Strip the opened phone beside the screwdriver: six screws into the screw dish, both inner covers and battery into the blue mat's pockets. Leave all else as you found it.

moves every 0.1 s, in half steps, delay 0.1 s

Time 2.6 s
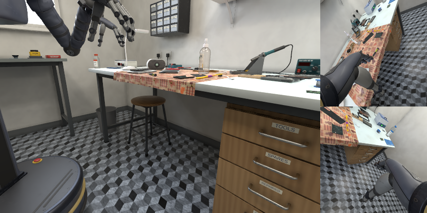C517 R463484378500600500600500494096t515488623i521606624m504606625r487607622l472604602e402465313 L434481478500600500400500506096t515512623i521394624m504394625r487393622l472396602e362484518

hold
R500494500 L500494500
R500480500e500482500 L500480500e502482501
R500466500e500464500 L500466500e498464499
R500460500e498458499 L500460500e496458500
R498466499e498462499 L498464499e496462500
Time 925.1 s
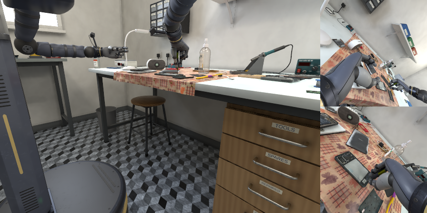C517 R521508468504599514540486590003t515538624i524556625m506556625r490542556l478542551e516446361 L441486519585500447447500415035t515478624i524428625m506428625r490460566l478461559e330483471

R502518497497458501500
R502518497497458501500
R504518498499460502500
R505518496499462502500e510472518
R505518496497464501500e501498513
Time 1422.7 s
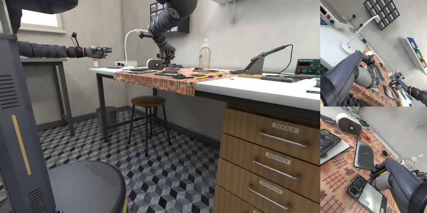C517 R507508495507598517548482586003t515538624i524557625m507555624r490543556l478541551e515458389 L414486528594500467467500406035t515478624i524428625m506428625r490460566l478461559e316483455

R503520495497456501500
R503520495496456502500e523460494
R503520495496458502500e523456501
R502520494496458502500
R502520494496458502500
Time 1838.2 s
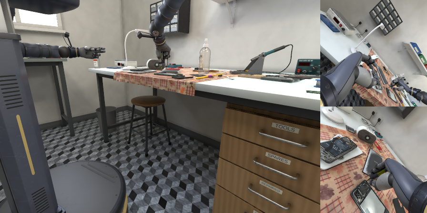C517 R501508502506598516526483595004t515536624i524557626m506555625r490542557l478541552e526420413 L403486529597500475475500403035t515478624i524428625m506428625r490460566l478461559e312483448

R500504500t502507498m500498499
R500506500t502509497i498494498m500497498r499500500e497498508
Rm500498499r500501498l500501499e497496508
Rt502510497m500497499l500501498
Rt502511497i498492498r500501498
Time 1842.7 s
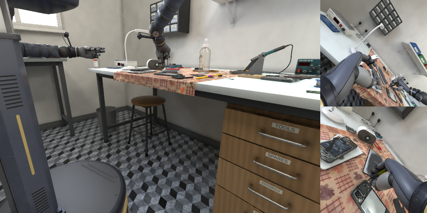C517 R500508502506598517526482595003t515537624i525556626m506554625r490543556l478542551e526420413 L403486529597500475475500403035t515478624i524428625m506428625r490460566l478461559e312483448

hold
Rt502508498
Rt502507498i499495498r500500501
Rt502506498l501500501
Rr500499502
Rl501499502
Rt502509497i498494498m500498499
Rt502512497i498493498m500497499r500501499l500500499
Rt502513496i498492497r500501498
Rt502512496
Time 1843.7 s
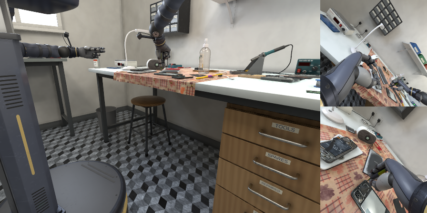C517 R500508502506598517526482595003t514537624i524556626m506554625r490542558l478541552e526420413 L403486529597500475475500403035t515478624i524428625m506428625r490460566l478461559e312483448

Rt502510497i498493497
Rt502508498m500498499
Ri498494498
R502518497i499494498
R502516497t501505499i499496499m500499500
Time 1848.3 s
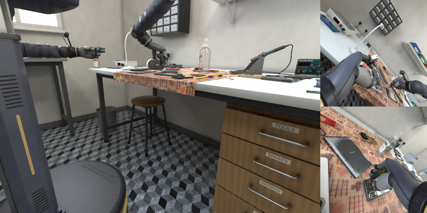C517 R500508503516599504596484522004t515537624i524556625m506555624r490540564l479539557e510433435 L403486529597500475475500403035t515478624i524428625m506428625r490460566l478461559e312483448

R500520496497496501500t502518493i498489496m500493497r500500497
R500520496497490501500r500500497l500500498
R503520495499484502500r500500497l500500498
R503520495498480503500
R500520496496476502500t502517494m500495498r500501498l500501498
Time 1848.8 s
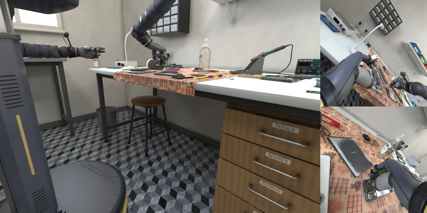C517 R500508502516599506594483530002t515537624i525556625m506554624r490540559l479540554e512432433 L403486529597500475475500403035t515478624i524428625m506428625r490460566l478461559e312483448

R500520496497474501500t502516494i497490496m500496498r500501498l500501498
R502520494499470502500t501515494
R503520495499466502500t501513495m500497498r500501499l500501499e521486475
R503520495497462501500i497491497m500497499l500501499
R503520495496460502500r499501499
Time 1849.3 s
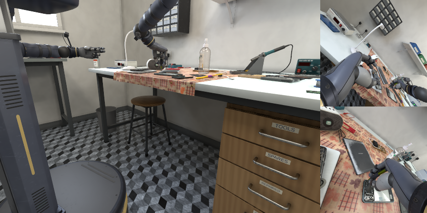C517 R500508502514599510582483555003t515537624i524556625m506554624r490541557l478541551e517429428 L403486529597500475475500403035t515478624i524428625m506428625r490460566l478461559e312483448

R503520495496460502500t502514495r499501499
R504520493497460501500i498490496r499501499
R504520493499460502500r500502499e517490470
R503520495499460502500t501513496
R503520495497460501500i498491497r500501500
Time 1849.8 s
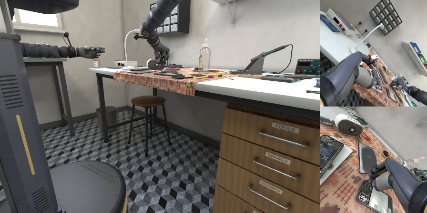C517 R500508502510599514556483581003t515537624i524556626m506554625r490543556l478542551e522424420 L403486529597500475475500403035t515478624i524428625m506428625r490460566l478461559e312483448

R503520495497460501500m500498499
R503520495496460502500t501512496
R503520495496460502500t501511496i498492497e508486484
R503520495497460501500t501509497i498493497m500499499e506488487
R503520495497460501500e503486495
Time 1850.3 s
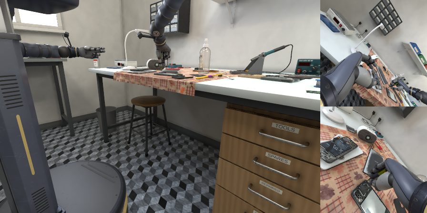C517 R500508502504599516522483596003t515537624i525556626m506554625r490543556l478542551e526420413 L403486529597500475475500403035t515478624i524428625m506428625r490460566l478461559e312483448

R505520496497460501500t502509497
R505520496497460501500t502511496i498491497m500497499
R505520496497460501500t502514495i497490496m500496499
R505520496497460501500t502515495
R504520498497460501500i497489496m500495499
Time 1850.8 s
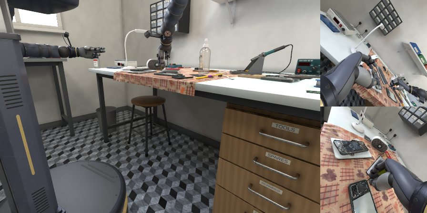C517 R501508502498599516485483597003t515537624i524556626m506554625r490543556l478542551e526414413 L403486529597500475475500403035t515478624i524428625m506428625r490460566l478461559e312483448

R504520498497460501500m500496498
R505520496497460501500t502514495i498490496
R505520496497460501500t502512496i498491497m500498499
R502520497497462501500t502510497i498492497m500499500
R502520497498464499500t502509497e491522518
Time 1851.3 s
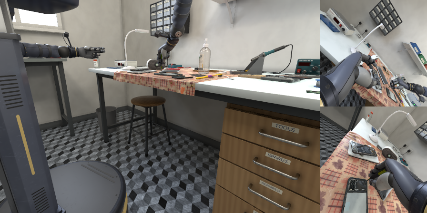C517 R501508502492599515450483585003t515537624i525556626m506554625r490543556l478542551e524411419 L403486529597500475475500403035t515478624i524428625m506428625r490460566l478461559e312483448

R502520497498466499500e493530515
R502520497497470501500t501508497i498495498m500497498e494530510
R502520497497476501500t501508498e494528510
R502520497498478499500e494526510
R501520498498482499500t502511497i498493498m499496498e495530508
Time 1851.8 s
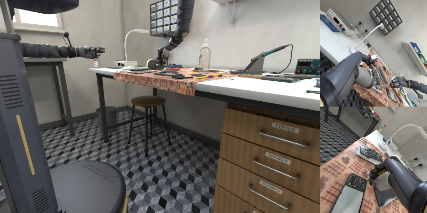C517 R501508502489599512429483569004t515537624i525556626m507554625r490543556l478542551e522415422 L403486529597500475475500403035t515478624i524428625m506428625r490460566l478461559e312483448

R502520497496488500500t502512496i498492497m499495498e495524504
R502520497497494501500
Rt501510497i498493498m500496499
R500520496498498499500t501509497m500498499
Ri498494498
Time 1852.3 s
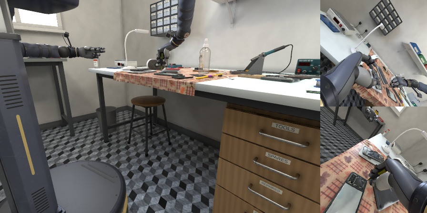C517 R502508502488599511424483563002t515537624i525556626m506553625r490543556l478542551e522418423 L403486529597500475475500403035t515478624i524428625m506428625r490460566l478461559e312483448

Rt501507498m500499499
Rt501506498i498495498
Rt501505498r500499501l500499501
R502518497t501506498
R501516498t501506499i499495499
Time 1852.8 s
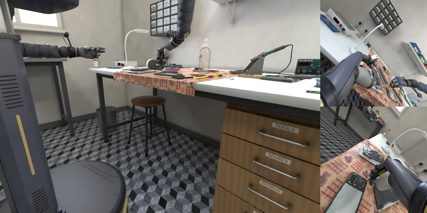C517 R501508502488599511424484563003t514536624i524556626m506553624r490543556l478541551e522418423 L403486529597500475475500403035t515478624i524428625m506428625r490460566l478461559e312483448

Rt500502500i500498500m500499500r500501499l500501500
Rt500499500i500501500m500501500l500501499
Rt500498500i500502500m500503500
Rt500497500i500504500m500504500
Rt500496500i500504500m500505500
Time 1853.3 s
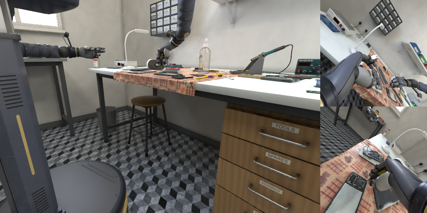C517 R501508503488599511424484563007t514534624i524558626m506555624r490543556l478542551e522418423 L403486529597500475475500403035t515478624i524428625m506428625r490460566l478461559e312483448

Rt500493500i499508499m500510501r500498504l500500501
Rt501495500l501498505
Ri500504499r500498507l501497506
Ri500501500m501502500r500500504l501499503
R502516497498504499500r500500504l500500502
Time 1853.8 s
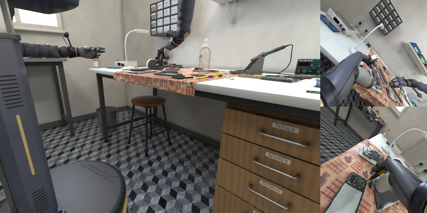C517 R501508503488599511424484563023t515528624i524566625m506566625r490541562l478540556e522418423 L403486529597500475475500403035t515478624i524428625m506428625r490460566l478461559e312483448

R500516496498520499500r500500502l500500502
R500516493498538499500r500500502
R500516493498558499500r500500502
R497516493497574501500l501500501
R497516493497582501500r500499501l501500501
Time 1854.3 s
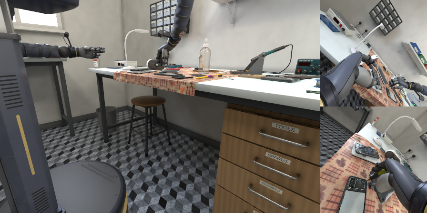C517 R501508502492599514450484585023t515528624i524566626m507566625r490541565l478540558e524414418 L403486529597500475475500403035t515478624i524428625m506428625r490460566l478461559e312483448

R498516496498584499500
R498516496500584500500l500500501e500514500
R496516495500584500500e500550496
R497516493497584501500e495562504
R500516493496582500500e482550531
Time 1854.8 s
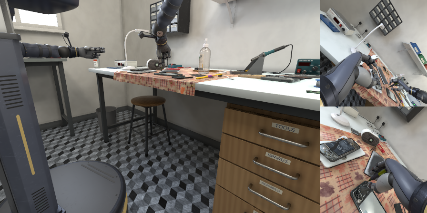C517 R500508503504599516525483595023t515528624i524566626m507566625r490540566l478539559e525414416 L403486529597500475475500403035t515478624i524428625m506428625r490460566l478461559e312483448

R498516496496582500500e471540553
R494516498497584501500e463540562
R496516500497584501500e454546563
R497516501497580501500e451542561
R498516499497568501500e455534552
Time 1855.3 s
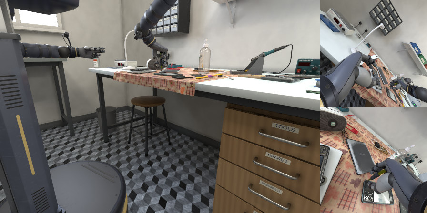C517 R500508503513599508585485550023t515528624i524566626m507566625r490540566l478539559e517425428 L403486529597500475475500403035t515478624i524428625m506428625r490460566l478461559e312483448

R498516499497550501500e463528538
R499516497497528501500
hold
hold
hold
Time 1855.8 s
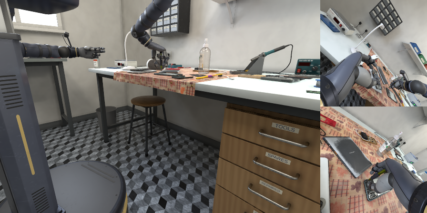C517 R500508503515599504596484521023t515528624i524566626m507566625r490540566l478539559e510430436 L403486529597500475475500403035t515478624i524428625m506428625r490460566l478461559e312483448

R499516497
hold
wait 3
Rt500504500i500495500m500496500
Rt500505500m500495500
Ri500494500m500495500
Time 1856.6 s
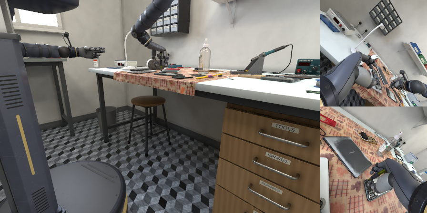C517 R500508503515599504596484521022t515529624i524565626m507565625r490540566l478539559e510430436 L403486529597500475475500403035t515478624i524428625m506428625r490460566l478461559e312483448

Rt500504500i500494500m500495500
Rt500504500i500494500m500495500
Rt500504500i500496500m500495500
Rt500501500i500498499m500499500
Rt500507498i499495498m499497498r500500499l500500499
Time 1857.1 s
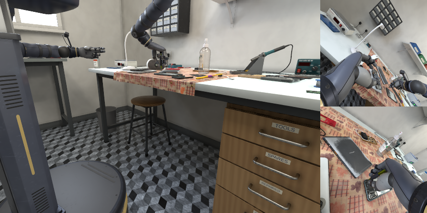C517 R500508503515599504596484521007t515535625i524557626m507557626r490540566l478539559e510430436 L403486529597500475475500403035t515478624i524428625m506428625r490460566l478461559e312483448

Rt501514495i498492497m499494497r500500497l500500497
Rt502518493i498490496m499492496l501500497
Ri498490496r500500497
R499518497t502518493i498489496m500492496r500500497l501501498
R499520497m500493497l501501498
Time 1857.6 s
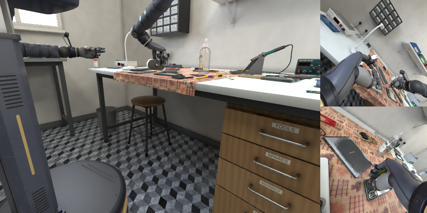C517 R500508503515599504596484521003t515538624i524556625m506555624r490540563l479540556e510430436 L403486529597500475475500403035t515478624i524428625m506428625r490460566l478461559e312483448

R500520496497496501500r500500497l500500498
R500520496497490501500r500500497l500500498
R500520496499484502500
R500520496498480503500t502516494m500494497r500501498l500501498
R502520497496476502500
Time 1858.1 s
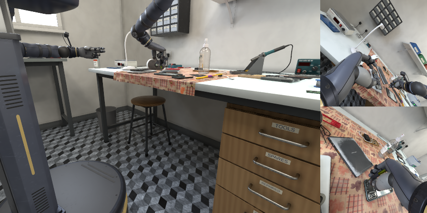C517 R499508503515599505594484530002t515538624i525555625m506555624r490540559l479540553e511429435 L403486529597500475475500403035t515478624i524428625m506428625r490460566l478461559e312483448

R502520497497474501500t502515495i497491497r500501498l500501498
R502520494499468502500t502514495m500495498
R502520494498464503500i497492497r499501499e521486475
R502520494498462503500t502513495m500496498
R503520495497462501500t502512496i498493497r499502499
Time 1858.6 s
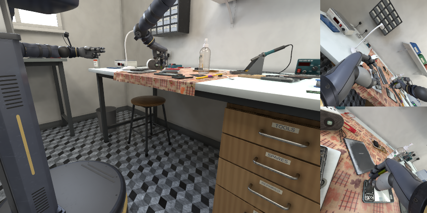C517 R500508503513599509582484555003t515537624i524555626m506555625r490541556l478542551e516426430 L403486529597500475475500403035t515478624i524428625m506428625r490460566l478461559e312483448

R502520494497460501500t502511496m500497498
R503520492497460501500t502512496
R504520493498460503500t502513495i498492497m500496498e518490469
R503520495498460503500t502515494i498490496m500494498e516490472
R503520495497460501500t502517494e513490475
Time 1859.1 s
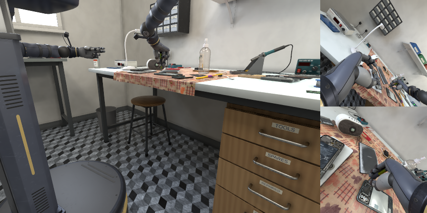C517 R500508502509599513556484581003t515537624i524555625m506555624r490543556l478542551e522422422 L403486529597500475475500403035t515478624i524428625m506428625r490460566l478461559e312483448

R503520495497460501500t503518493i497489496m499493497
R503520495497460501500i497490496e513504468
R503520495497460501500t503516494m499494497e512512467
R506520494499460502500i497491497m500495498e509500479
R506520494499460502500t503515495e505492489
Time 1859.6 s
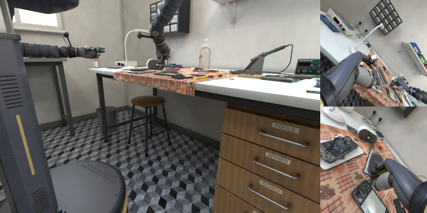C517 R500508502504599515522484596002t515537624i524555625m505554624r490543556l478542551e525419414 L403486529597500475475500403035t515478624i524428625m506428625r490460566l478461559e312483448

R505520496497460501500m500496498
R506520499497460501500t501513495i498492496m500495497
R507520497497460501500t501512496i499492497m500496498
R507520497497460501500i499493497
R505520496497460501500t502514495i498492497
